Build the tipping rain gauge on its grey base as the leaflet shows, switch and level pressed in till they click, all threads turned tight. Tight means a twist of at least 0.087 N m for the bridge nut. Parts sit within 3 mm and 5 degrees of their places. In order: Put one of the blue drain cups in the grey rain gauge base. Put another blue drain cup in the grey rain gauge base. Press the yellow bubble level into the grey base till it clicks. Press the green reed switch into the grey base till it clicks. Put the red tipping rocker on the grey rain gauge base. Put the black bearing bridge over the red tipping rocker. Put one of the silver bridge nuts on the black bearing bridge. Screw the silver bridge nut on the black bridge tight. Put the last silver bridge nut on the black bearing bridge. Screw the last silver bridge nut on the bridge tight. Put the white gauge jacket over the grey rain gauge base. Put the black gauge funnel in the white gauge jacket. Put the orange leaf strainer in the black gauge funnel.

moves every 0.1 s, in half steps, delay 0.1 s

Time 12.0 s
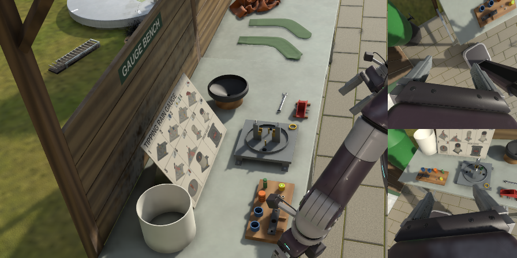C539 R601742569422562493489497599094e647638574 L535727415482595524582501558094e589624425

hold
B500497500
B502490499
R501500502 B504481498
B506471497
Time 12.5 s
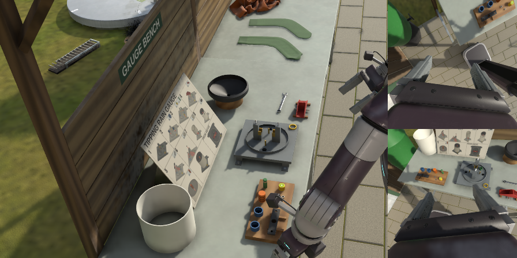C539 R601742570422562494489497599094e647638575 L535727416482595525582501558094e589624427

L501496512 B507462497
B508454496
B509447495
B511441495
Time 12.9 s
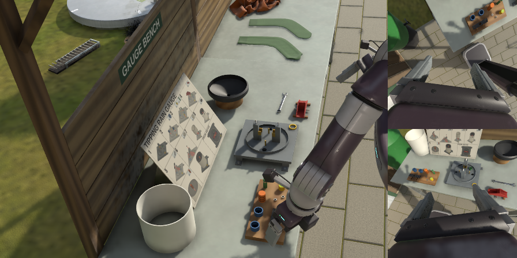C539 R603742590422562494490497599094e649638591 L535727437482595524582501557094e589624443

B512437495
B512434494
B512433494
B512433494
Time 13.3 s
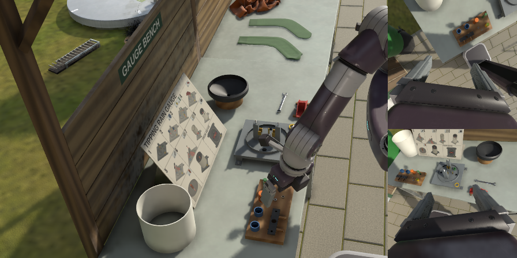C539 R605742618422562496492497600094e651638618 L535727466483595525583501555094e589624471

B512434494
B512436494
B511440495
B510446495
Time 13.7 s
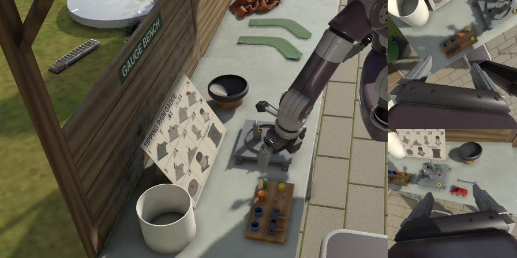C539 R609742648422562497494497600094e655638647 L536727498483595525584501554094e590624501

B508453496
B507461496
B506469497
B504478498
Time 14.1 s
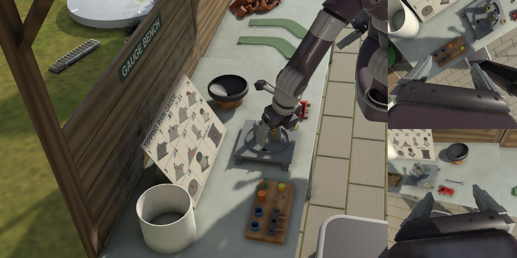C539 R612743669422562498495497600094e658638668 L537727519483595525585501553094e591624523

B502488499
hold
hold
hold
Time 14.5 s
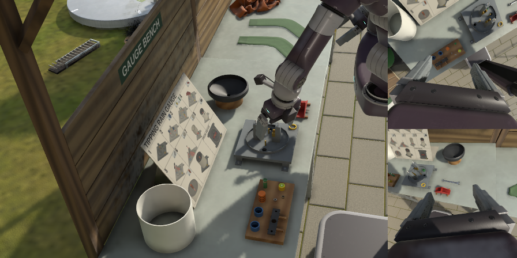C539 R613742673422562498495497600094e659638674 L537727523483595525585501553094e592624530

hold
hold
hold
hold
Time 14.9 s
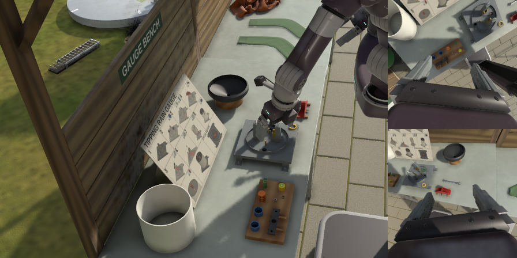C539 R613742672422562498495497600094e659638674 L537727523483595525585501553094e592624530

hold
hold
E507501
E530503
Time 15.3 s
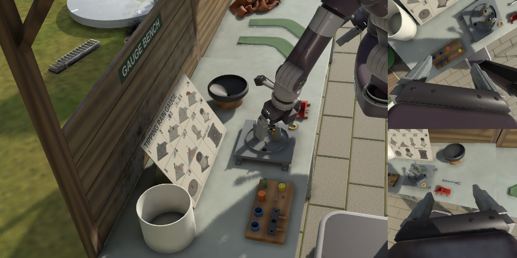C539 R613742672422562498495497600094e659638674 L537727523483595525585501553094e592624530

E561507
E586509
E593510
E576508
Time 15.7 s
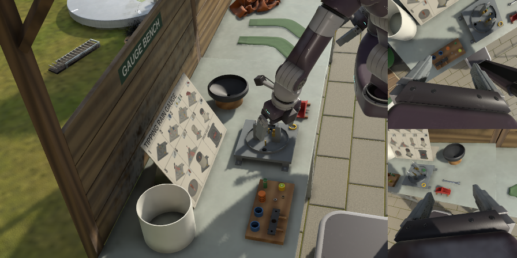C539 R613742673422562498495497600094e659638674 L537727523483595525585501553094e592624530

E546505
hold
hold
hold
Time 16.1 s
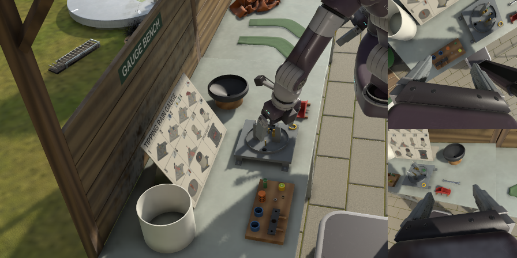C539 R613742673422562498495497600094e659638674 L537727523483595525585501553094e592624530

hold
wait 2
R499500496508488498462 L498502499499512504460
R496500491518472498500 L495506495496528509460
R490500484528456498500 L490510494491546516460
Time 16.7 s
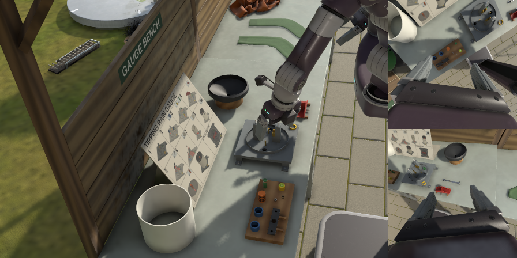C539 R613742672422563496489493599067e659637674 L537727523483595526588503547076e591624530

R487502480534442498500 L486512493488560521483
R489504480539434499500 L486514493487566524500
R490504482539432501500 L486516493485568524500
R490504484538432504500 L486518493483570524500
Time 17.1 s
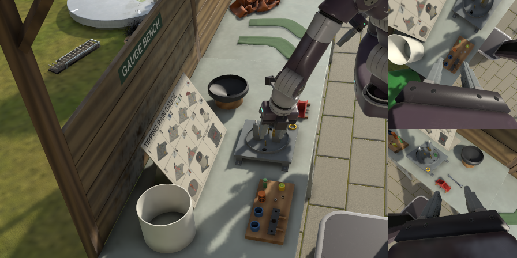C539 R610743668429567480448469580056e652636673 L534730521479594526598520504044e590626528

R491504486538434504500 L488518493483570524500
R492504485536434506500 L490516492483568523500
R493502487535432508500 L489516490481568523500
R491502488535432510500 L489518490478568521500
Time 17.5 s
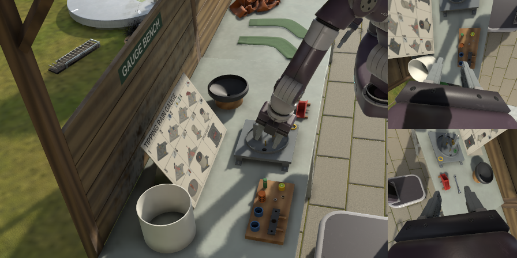C539 R607744664440573466420450533056e645635670 L531735520476594525581534452044e588629527

R491504490533432511500e469494499 L491518490478568521500
R489504490532432513500e468494503 L493518489478568521500
R490502492532432513500 L493518489476568520500
R488502493530430516500 L493518489475570518500
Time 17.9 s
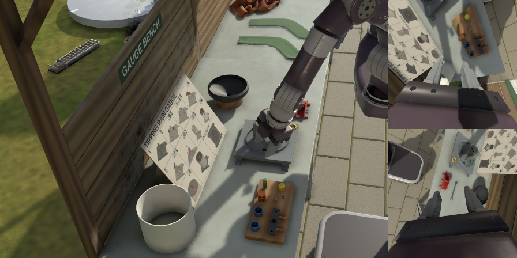C539 R605745662454578458422442477056e639634670 L529739517472593522541533415044e586633526

R487502495530430516500 L495518487475568518500
R486502493528432516500 L497520486475568518500
R484500493526432516500 L497518486475568516500
R483500496524430517500 L497516488476562514500
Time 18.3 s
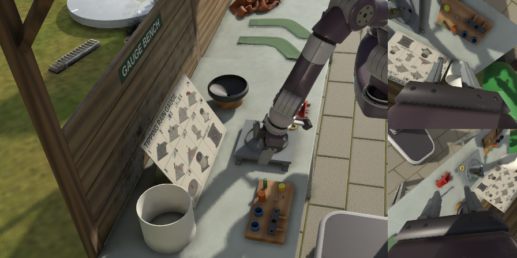C539 R601746661468584456454445430056e633633665 L528743515471594520489517402044e586637525

R481500496525430519500 L500516490478552511500
R478500495525430519500 L500510492483538508500
R478498495523430519500 L503506495491524504500
R476496493521428520500 L501502498497510503500
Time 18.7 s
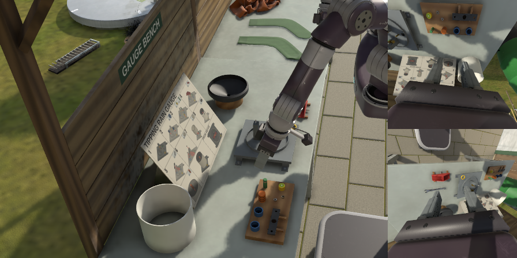C539 R597746659480589458505459409056e628633661 L527746513470594517455502411044e585640525

R473496492521428520500e478496485
R473498490521430520500e478494485 L502498500
R471498490519430520500e481498482
R469494489519428518500e485498479
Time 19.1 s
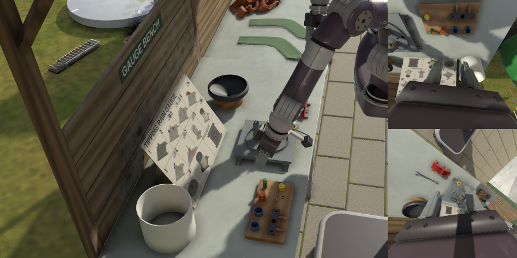C539 R590746657488593464558477422056e624632657 L527747512470594517453500412044e585640524

R466492487517430519500
R468494487514436517500
R475494487512446516500
R483494490509462512500
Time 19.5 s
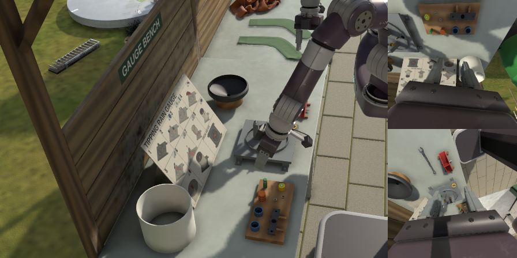C539 R583744654493595471591494458056e620632653 L527747512470594517453500412044e585641525

R490496494506478507500
R496498499503490503500
hold
hold
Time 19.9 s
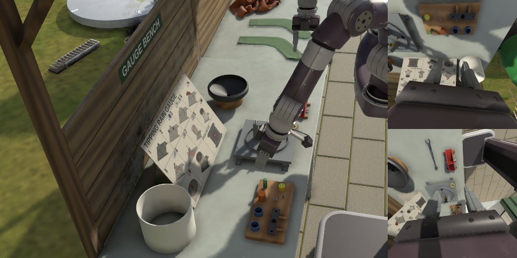C539 R581744653493596474596500473056e620632650 L527747512470594517453500412044e585641524

hold
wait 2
R506498501 L504496501
hold
hold
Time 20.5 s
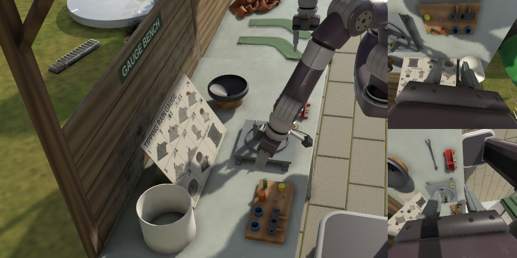C539 R581744653493596474596500473056e620632650 L527747512470594517453500412044e585640525

hold
hold
R502502500 L502500501
R502508500e500510500 L502508501e500510502
R502520501e500522500 L502520501e500522502
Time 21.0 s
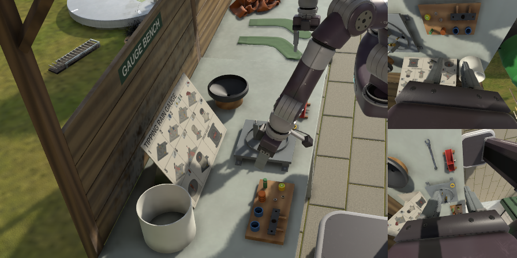C539 R581744653493596474596500472056e620632650 L527747512470594517453500412044e585640525

R502532501e500532500 L502532500e500534500
R502540500e497540503 L502540500e498540500
R502546500e495544503 L502546501e498544499
R502544501e497544503 L502544501e498544500
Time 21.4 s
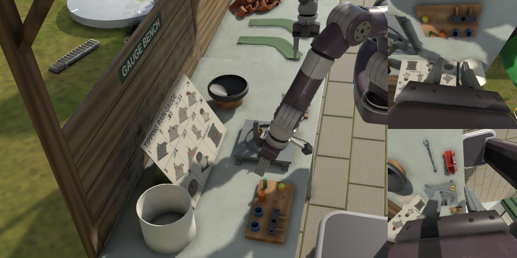C539 R581752653493596474596500472056e620638651 L527755512470594517453501412044e585647524

R500540502e500542500 L502540500e500542500
R502538500e502542500 L502536500e500540500
R502540500e500542500 L502538500e500540500
R502540501e500542500 L502540501e500542500
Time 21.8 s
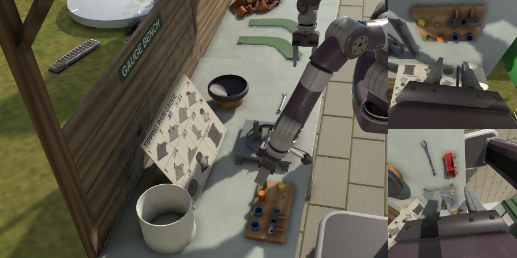C539 R581762653493596474596500472056e619648651 L527764512470594517453500412044e585657524

R502542501e500542500 L502542501e500542500
R502538501e502540500 L502538501e500540502
R502538500e500540500 L502538500e500540502
R502540500e500542500 L502538500e500540500
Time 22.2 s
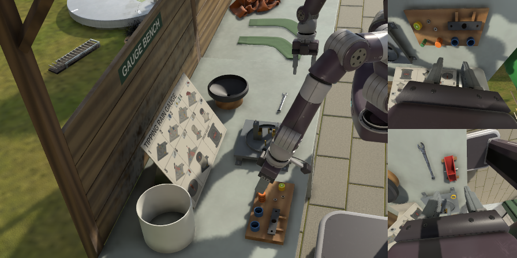C539 R581771653493596474596500472056e619657651 L527774513470594517453500412044e585666524

R502542500e500542500 L502540500e500540500
R502538501e500540500 L502538501e500540502
R502536501e500538500 L502536501e500538502
R502536501e502538500 L502534500e500536502
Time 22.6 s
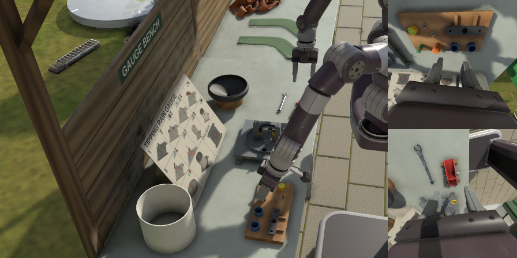C539 R581779653493596474596500472056e619666651 L527781512470594517453501412044e585675524

R502538500e500540500 L502538500e500540500
R502538500e500540500 L502538501e500540502
R502536500e502540500 L502536501e500538502
R502530501e504536499 L502530500e502534501
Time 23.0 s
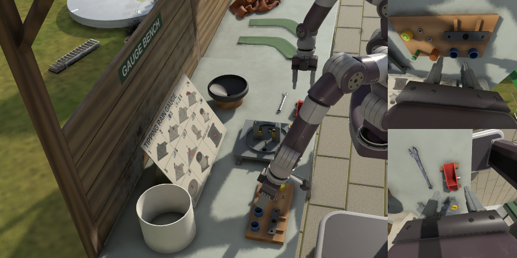C539 R581788653493596474596500472056e619674651 L527791513470594517453501412044e585683524

R502522501e505528497 L502520500e505528503
R502510500e506518499 L502508500
R502502500e502506500
hold
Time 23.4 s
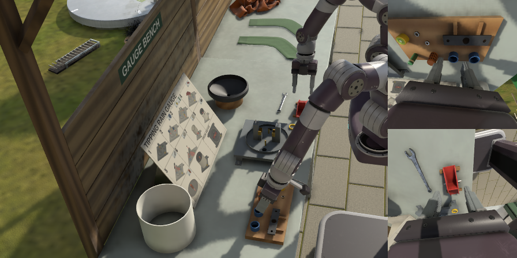C539 R581792653493596474596500472056e621680650 L527795512470594517453500412044e586689525

hold
hold
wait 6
L499514502498500500500
L492528502
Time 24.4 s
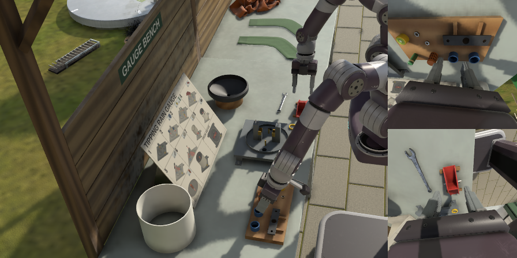C539 R581792653493596474596500472056e620680650 L527795512470594517453500412044e586689525

L488538503
L487542505
L491534506
L495520505
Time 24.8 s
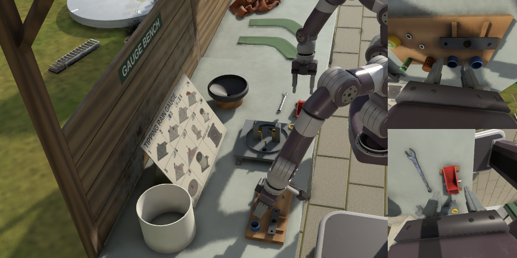C539 R581792653493596474596500472056e620680650 L525803513470594516453500412044e581694524

L499510502
hold
hold
hold
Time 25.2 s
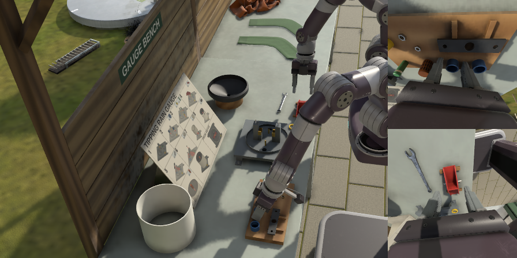C539 R581792653493596474596500472056e620680650 L524806514470594516453500412044e579697523

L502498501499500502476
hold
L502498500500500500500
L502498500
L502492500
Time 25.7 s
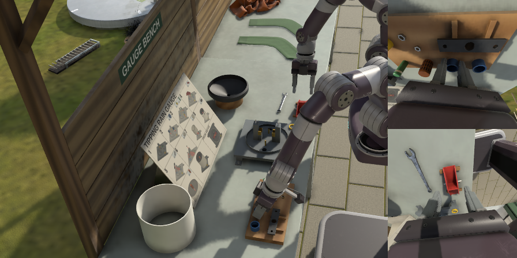C539 R581792653493596474596500472056e620680650 L524806514469594515453499412028e580697524

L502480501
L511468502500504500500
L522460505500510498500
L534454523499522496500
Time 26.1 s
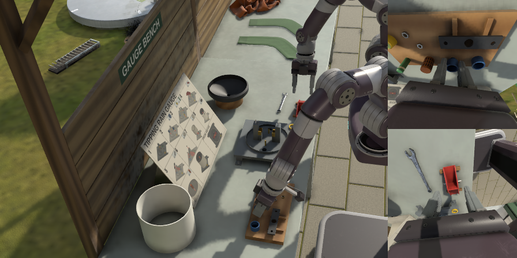C539 R581792653493596474596500472056e620680650 L524802514469594516452499412029e581694524

L542448550499536496500
L542452574497546495500
L535462588497550495500
L526474593497554495500
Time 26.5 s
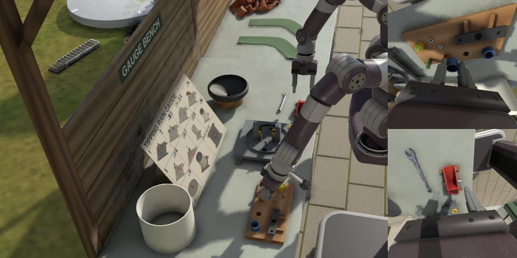C539 R581792653493596474596500472056e620680650 L532792523476595520433499426028e588686530

L519482592497556495500
L515486591497554495500
L513490589497554495500
L511494590495556497500
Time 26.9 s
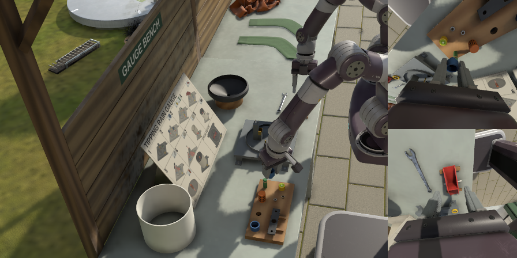C539 R581792653493596474596500472056e620680650 L536788543488597523410499457028e590682538

L507496593496556499500
L506500595496554499500
L503506600496554499500
L500512598496548499500
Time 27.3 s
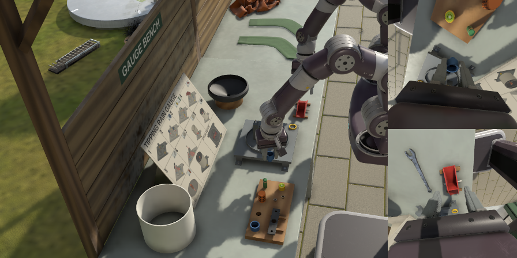C539 R581792653493596474596500472056e620680650 L538788562499598521400500497028e588683547

L497516593498540500500
L493522578500528500500
L489530558500514502500
L492530535
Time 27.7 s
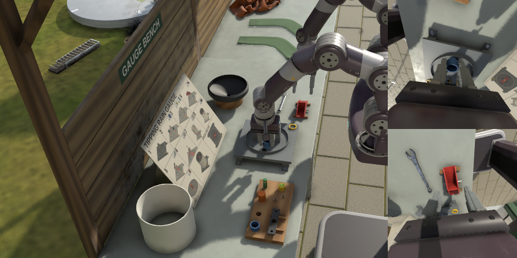C539 R581792653493596474596500472056e620680650 L537791582506598517403501526028e582687557

L497524515
L500514502
L500506500
hold
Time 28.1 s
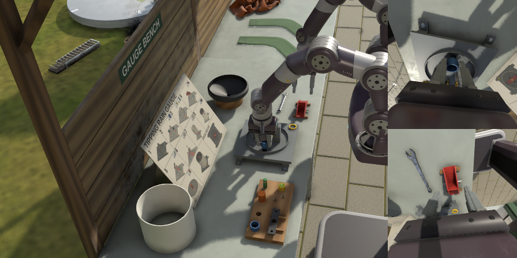C539 R581792653493596474596500472056e620680650 L536797586505598517404500528028e579690560

L502500500
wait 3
L501498498
hold
hold
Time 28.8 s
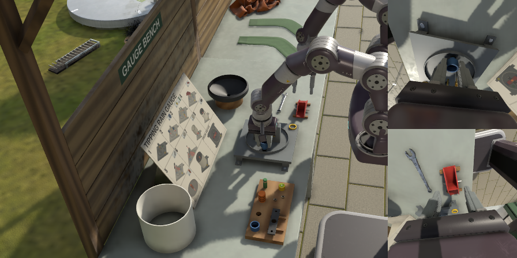C539 R581792653493596474596500472056e620680650 L536797586505598517404500528028e578691560

L502498500500502500500
hold
L502498500500500500500
hold
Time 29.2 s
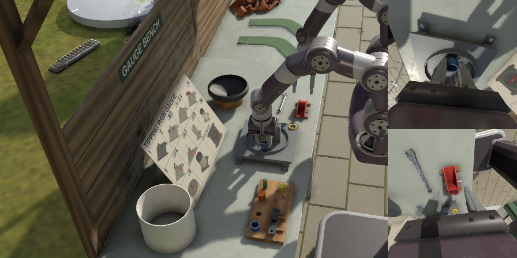C539 R581792653493596474596500472056e620680650 L536797586506598517404501528028e578691560

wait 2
L500500502
L499502506498500500500
L501504504
L502506500
L501508498
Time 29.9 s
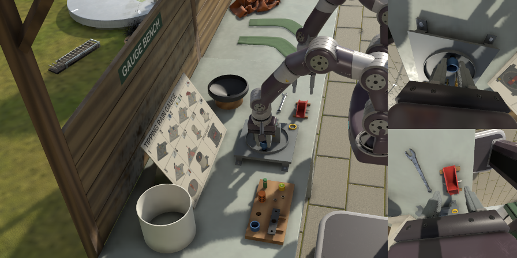C539 R581792653493596474596500472056e620680650 L536798587505599516404501528028e578691561

L502506500
L502504500
L502502500
L502502501
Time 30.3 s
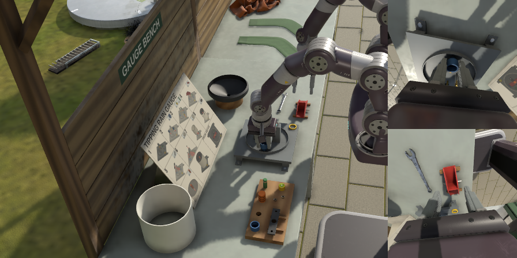C539 R581792653493596474596500472056e620680650 L536799587505599516404501528028e577692561

hold
L503500503
L503500503
L502502500508500498500
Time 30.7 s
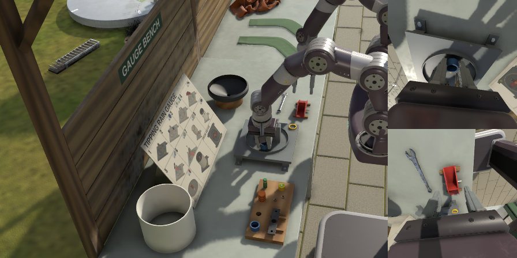C539 R581792653493596474596500472056e620680650 L536800588505599516404501528028e577692562

L501506498518500496500
L501508496521498495500
L499504496519498495500
L501504498512500497500
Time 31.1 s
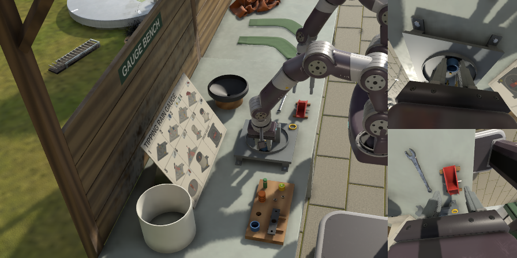C539 R581792653493596474596500472056e620680650 L536801587508596526404500528028e576694559

L501506498
L501504498500500500500
hold
L502500500
